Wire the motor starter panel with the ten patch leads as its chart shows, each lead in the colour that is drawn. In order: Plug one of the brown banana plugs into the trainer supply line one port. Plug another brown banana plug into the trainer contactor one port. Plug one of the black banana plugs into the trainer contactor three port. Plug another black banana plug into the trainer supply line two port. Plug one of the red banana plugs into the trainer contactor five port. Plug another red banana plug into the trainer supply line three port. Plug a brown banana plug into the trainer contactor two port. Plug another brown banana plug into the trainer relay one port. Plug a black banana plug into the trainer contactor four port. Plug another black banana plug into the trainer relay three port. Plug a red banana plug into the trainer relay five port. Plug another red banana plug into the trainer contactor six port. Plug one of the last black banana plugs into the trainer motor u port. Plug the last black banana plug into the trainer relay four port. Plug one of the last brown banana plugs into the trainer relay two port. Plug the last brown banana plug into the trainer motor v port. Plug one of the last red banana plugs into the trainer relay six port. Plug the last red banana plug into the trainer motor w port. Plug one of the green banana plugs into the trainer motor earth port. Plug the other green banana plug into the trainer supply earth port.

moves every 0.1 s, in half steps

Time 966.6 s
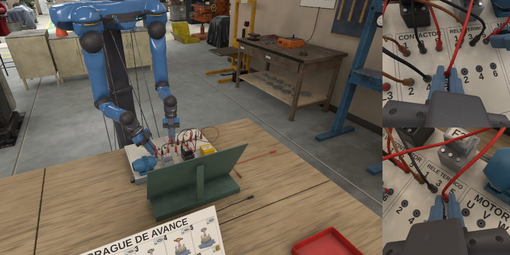C531 R452697513557578476462500408010e368657589 L473696537504577437400500495010e451657651

R500506500
hold
hold
R500514500 L501514502
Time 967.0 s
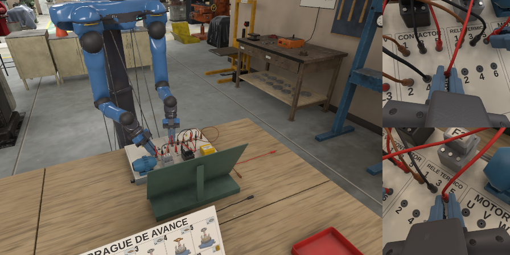C531 R452697513558578476462500407010e368657589 L473696537504577436400500495010e451657651

R500522500 L501522502
R500524500 L501524502
R500526500 L501526502502500501500
L501526502
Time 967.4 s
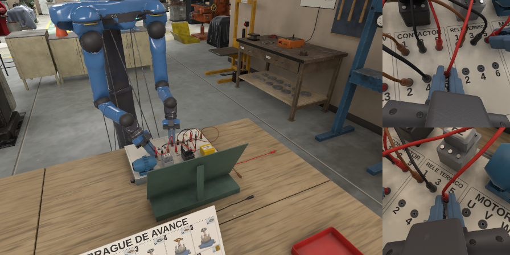C531 R452700513559577475462499408010e368657589 L473698537504576435400501495010e451657652

hold
R500512500 L501512502
R500506500 L501506502
hold
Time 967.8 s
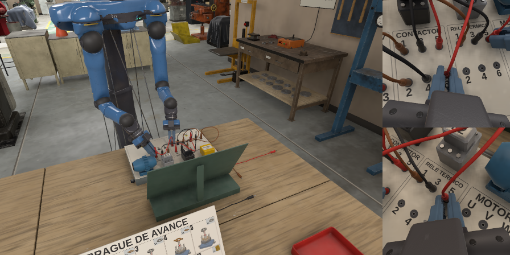C531 R452700513558578476462500408010e368657589 L473699537503577436400500495010e451657652

hold
R500500500500500500500 L500500500500500500500
hold
hold
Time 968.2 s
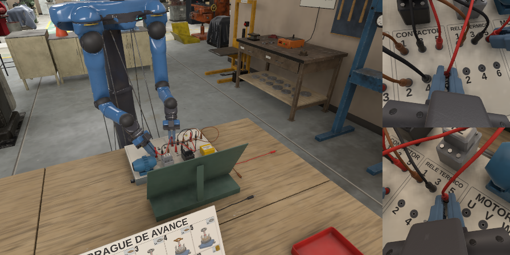C531 R452700513558578476462500408010e368657589 L473699537503577436400500495010e451657652

hold
R500500500500500500511 L500500500500500500511
hold
hold
hold
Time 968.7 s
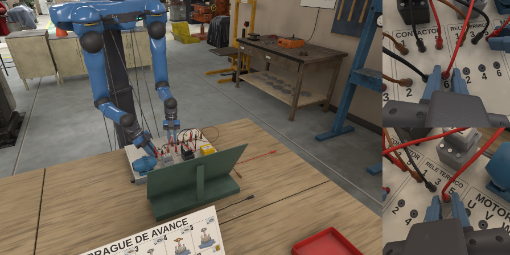C531 R452700513558578476462500408021e368657589 L473699537503577436400500495021e451657652

R500498500 L500498500
R489478505501500502500 L498480513502500499500
R476454511501500504500 L494458531
R461440522493496506500 L475458557504504499500
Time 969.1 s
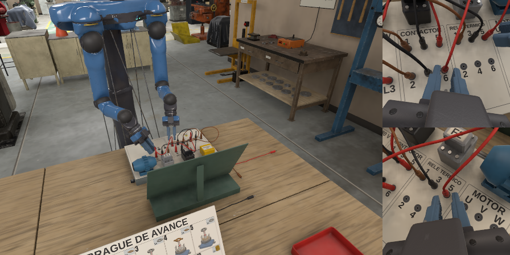C531 R448693515557579476462499407021e367657591 L472693541503578437400500495021e451657654

R446436530483492507500 L455470582507506496500
R456426498474496503500 L443488598510508493500
R477414450465502500500 L441504607512510490500
R491408426462504497500 L449510611512512490500
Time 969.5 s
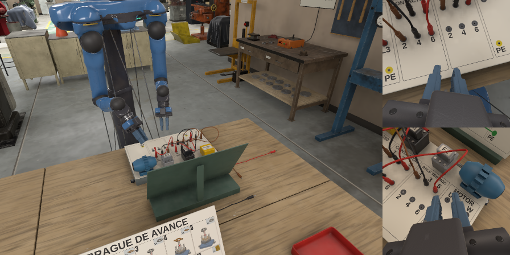C531 R440675511556573460464477409021e363655597 L459691564504582443400507502021e448656672

R496406420462508497500 L458508612512512490500
R494412429466508497500 L476492611513510488500
R491418440468508499500 L497476605515510485500
R489430453473508500500 L524462560512506490500
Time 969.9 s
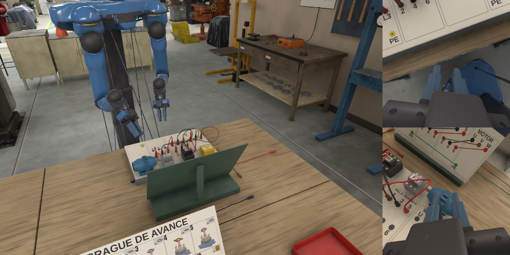C531 R439656496554559440459456420021e367657592 L457688587508587451402515511021e448650694

R490444465477506498500 L547454503506500500500
R493468477485504500500 L553458474504496505500
R499490488 L545466468500494506500
R501500496498500501500 L527480480
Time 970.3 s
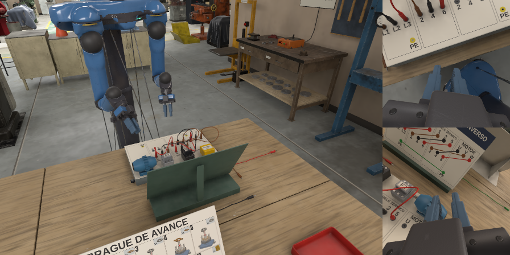C531 R437650491552554434457449425021e369657590 L466679582506587452401512508021e443653685

L511492495
hold
hold
hold
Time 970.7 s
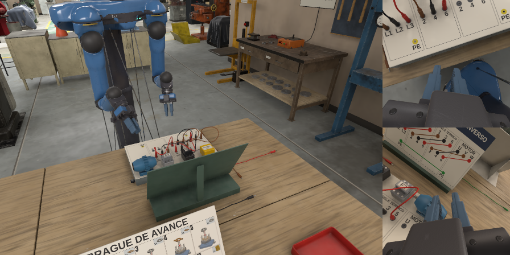C531 R437650492552553433457449426021e369657590 L467679583506587452401512508021e442654683

hold
L499502496
R501502496 L499502496
hold
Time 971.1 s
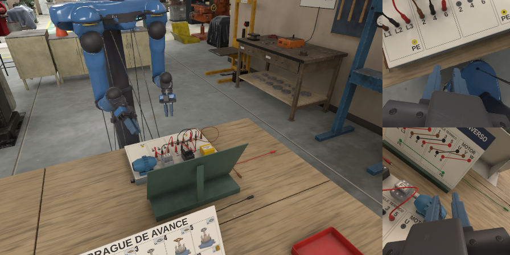C531 R437651491552553433457449425021e369657590 L467679582506587452401512508021e443654683

hold
hold
B501499501
B506497505
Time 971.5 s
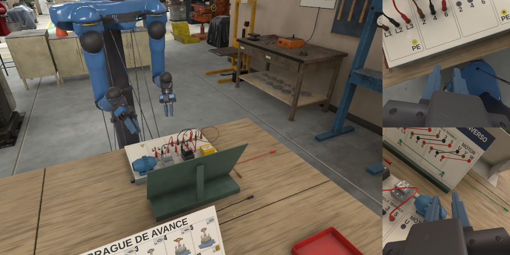C531 R438651491552553434457449425021e369657590 L467679582507587452401512508021e443654683

B514493511
B522489517
R504504493502500499500 B528486521
B533483525
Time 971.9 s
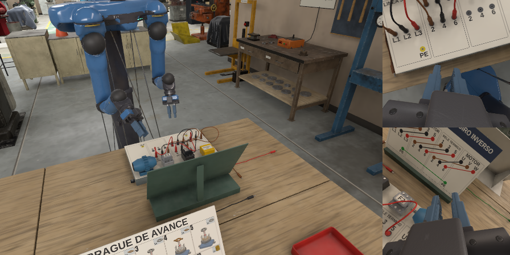C531 R450650483556553437461449423021e374657579 L474679575509587452401512502021e444654676

B537482528
B538482529
B536483528
B532484526
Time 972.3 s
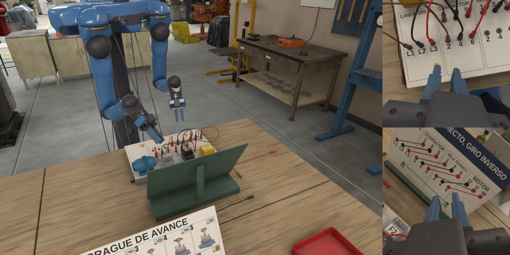C531 R470651470562553442468449420021e386657560 L486679564513587453401512494021e446654662

B528486522
B522488518
B515492512
B507497505
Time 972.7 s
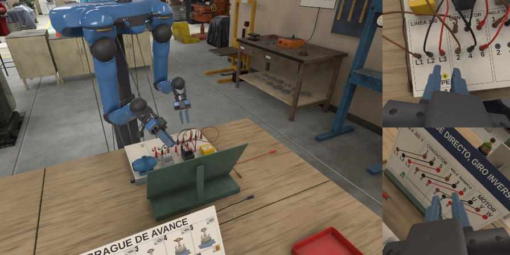C531 R481651464564554445472450418021e394657549 L492679559515588454401512489021e448654654

hold
hold
hold
hold
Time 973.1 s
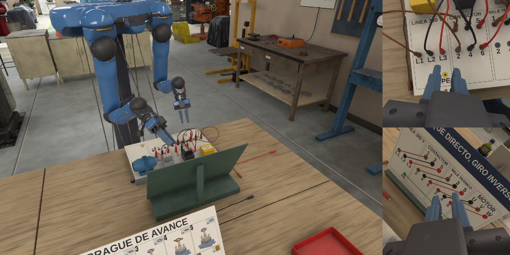C531 R480650466564553445472449418021e394657549 L492679560516587454401512489021e449654654

hold
hold
R500508500e500508500 L500508500e500508500
R499520502e500522500 L499522502e500522500
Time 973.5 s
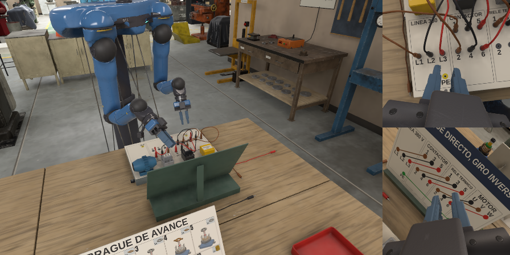C531 R480652465564553445472449418021e394657549 L492681559515587454401512489021e449654654

R499536502e500536500 L499536502e500536500
R500544500e499542502 L500544500e499542502
R500546500e499540502 L502546499e499540502
R500540500e500540500 L502540499e500540500
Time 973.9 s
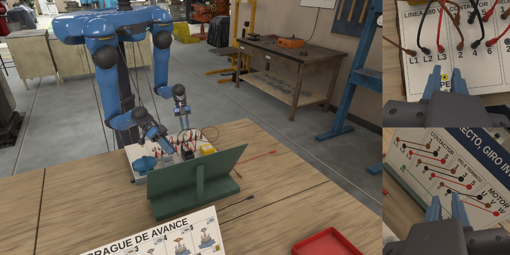C531 R480662465564553445472449418021e393666549 L492691560516587454401512489021e448663654

R500526500e505536496 L500526500e501536498
R500508500
hold
hold
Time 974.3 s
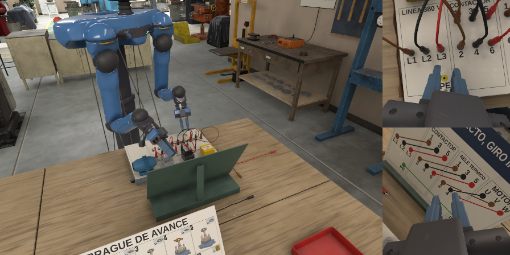C531 R480664465564553445472449418021e394671549 L492693560516587454401512489021e449668654

hold
hold
R475504480504504499519
R446508457508508500500
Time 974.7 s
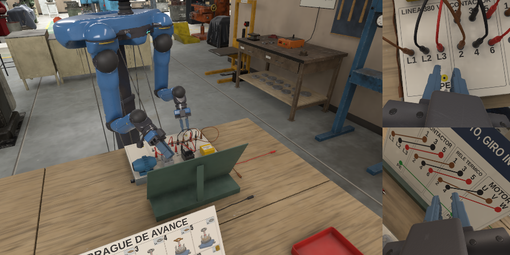C531 R476665462563554445470451418021e394670549 L492693560516587454401512489021e449667654

R429512443513508501500
R423518435515508500500
R421524427514504498500
R419526421514502498500
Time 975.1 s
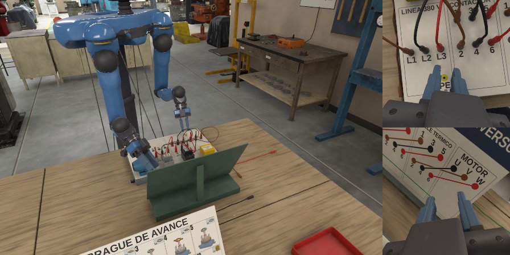C531 R459669447562559449467461414040e400671546 L492693560516587454401512489021e449667654

R420530419514498498500
R426534417512494499500
R438538414513492501500
R453542416515490500500
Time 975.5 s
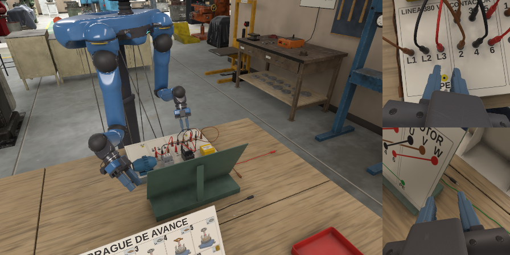C531 R444677428565563459471470409040e403671529 L492693560516587454401512489021e449667654

R475544422515488502500
R494544429516488504500
R513542436516488506500 L500500500
R526540445515486508500
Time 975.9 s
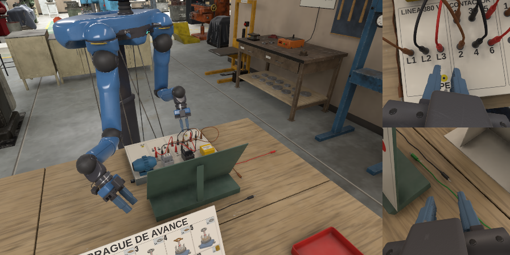C531 R444687413568569474481482403040e402666508 L492693560516587454401512489021e449667654

R539538453515486510500
R547538461515486510500
R556538469514486513500
R562536476514486513500
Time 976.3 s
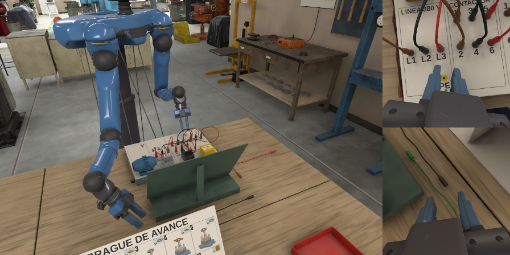C531 R455696405564576490494492400040e407657491 L492693560516587454401512489021e449667654

R563532488512486513500
R558530498510486512500
R546530501507490508500
R532526503504494507500
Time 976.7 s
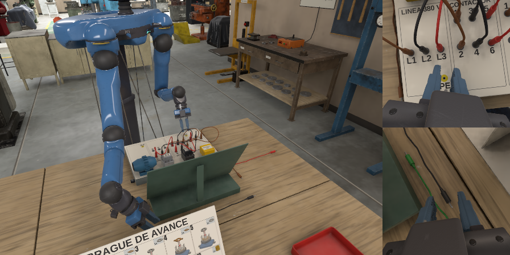C531 R467703404558581502504500400040e415648481 L492693560516587454401512489021e449667654

R516514504
R504504501
hold
hold
R500498500
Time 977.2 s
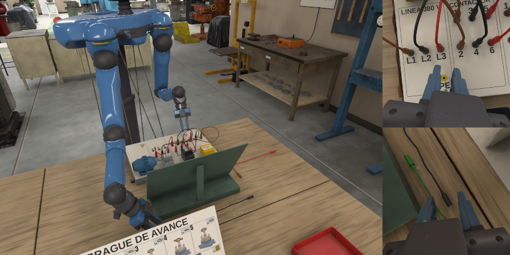C531 R468704404557582502504500400040e416647480 L492693560516587454401512489021e449667654

hold
R501498502
hold
R499498502
hold
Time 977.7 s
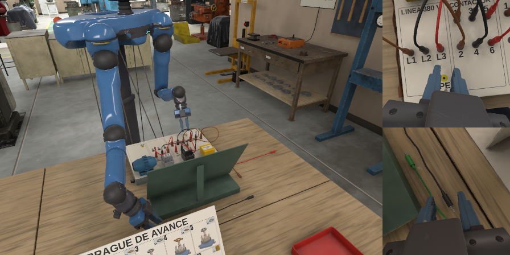C531 R468704404557582502504500400040e416647480 L492693560516587454401512489021e449667654

hold
hold
R506514500502500499488
R512526499
R512528499
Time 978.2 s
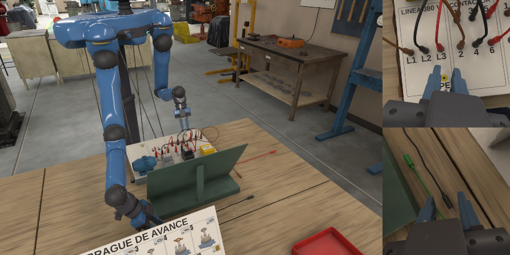C531 R469707404557582503504501400040e417646479 L492693560516587454401512489021e449667654

R511524501
R508516500
R502508499
R500504500
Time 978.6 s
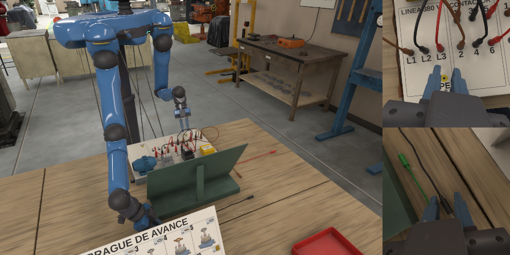C531 R471711404557582503504501400028e418644478 L492693560516587454401512489021e449667654

R498504501
R500502500
hold
hold
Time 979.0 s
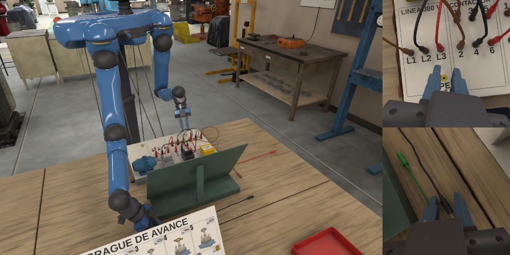C531 R471712404557582503504501400028e418644477 L492693560516587454401512489021e449667654

hold
R498498501500500500472
hold
R500500500
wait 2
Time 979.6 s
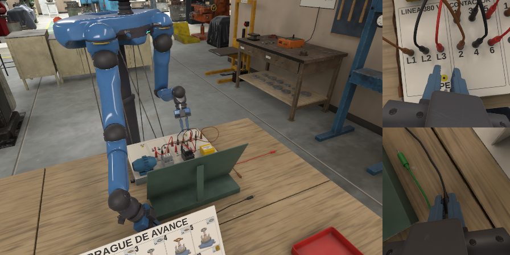C531 R471711404557582503504501400011e418644477 L492693560516587454401512489021e449667654

hold
R488494495
R465480487
R441474482
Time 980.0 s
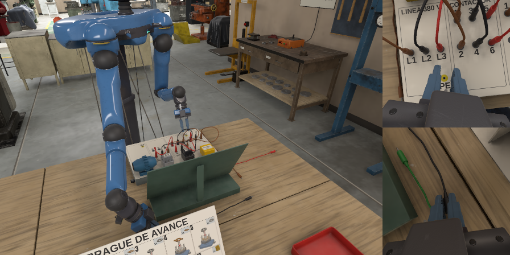C531 R468710403557582503504500400011e416644477 L492693560515587454401512489021e449667654

R418480484502498499500
R404488492
R399496504504496499500
R403504516504496499500
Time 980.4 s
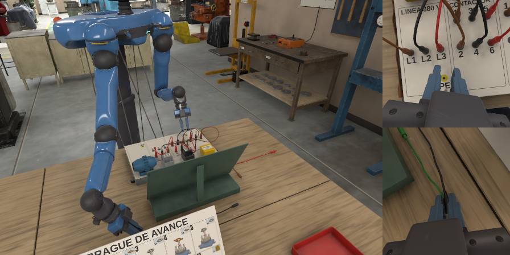C531 R447707401558581505506502400011e407645477 L492693560516587454401512489021e449667654

R404504520504498499500
R402506522502498499500
R402504520
R403502518
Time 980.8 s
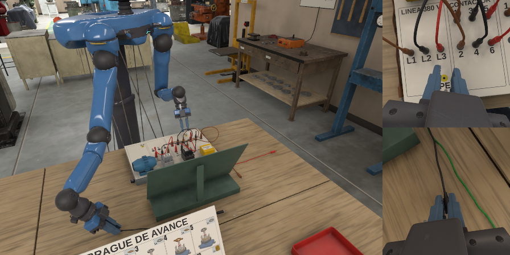C531 R425708406558581507507503400011e397649480 L492693560515587454401512489021e449667654

R403500516
R400496514500500500500
R400492514498502501500
R403490516
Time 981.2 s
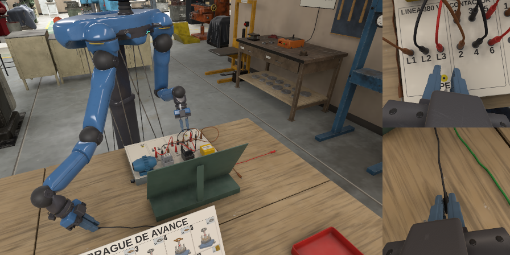C531 R403707409559581506506502400011e388649483 L492693560516587454401512489021e449667654

R404488520498502501500
R407488518499502502500
R414494521499502502500
R434508517
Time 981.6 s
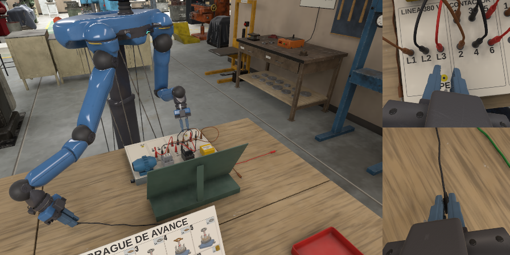C531 R382705413558581504505501400011e379648485 L492693560516587454401512489021e449667654

R460526512498500501500
R481530506
R494520502
R500508500
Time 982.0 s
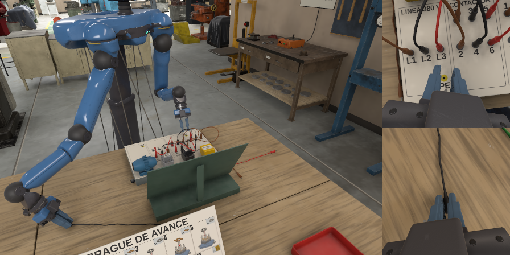C531 R377710415558581503505500400011e376647484 L492693560516587454401512489021e449667654

R500504500
hold
hold
hold
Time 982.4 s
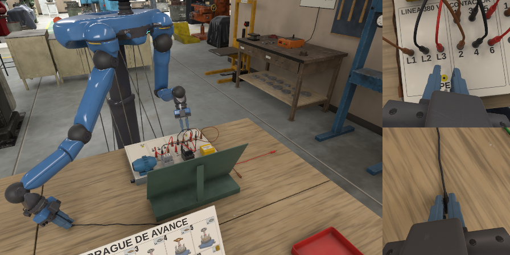C531 R377711415558582503505500400011e376647484 L492693560516587454401512489021e449667654

hold
R500500500500500500525 L500500500500500500540
L500500500500500500540
L500500500500500500540
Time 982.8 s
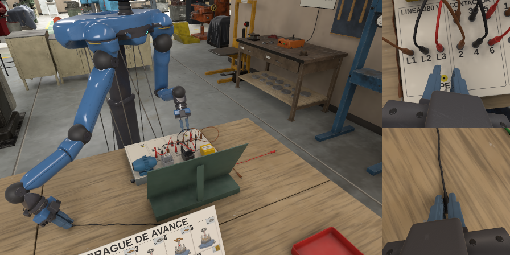C531 R377711415558582503505500400018e376647484 L492693560516587454401512489021e449667654

L500500500500500500540
L500498500500500500540
L500498500500500500540
L500500500500500500533
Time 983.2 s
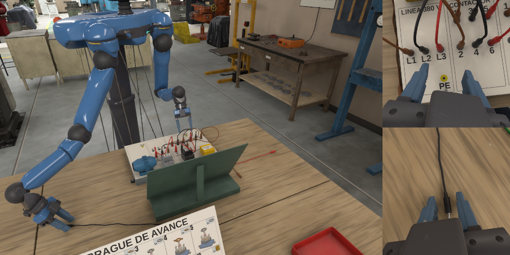C531 R377711415558582503505500400036e376647484 L492693559516587454401512489062e449667654

hold
hold
hold
hold
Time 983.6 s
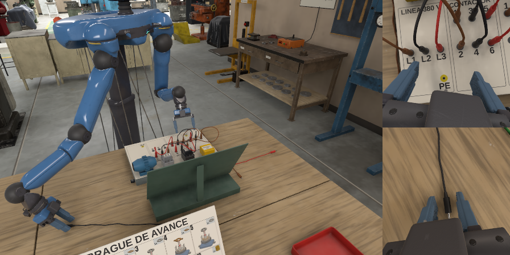C531 R377711415558582503505500400036e376647484 L492693559516587454401512489094e449667654

R500484500501500504500 L500488500498500509500
R498460501502500508500 L502470499496498522500
R504464501504496522500 L512444499489502528500
R513490501508494541500 L523418493484508530500
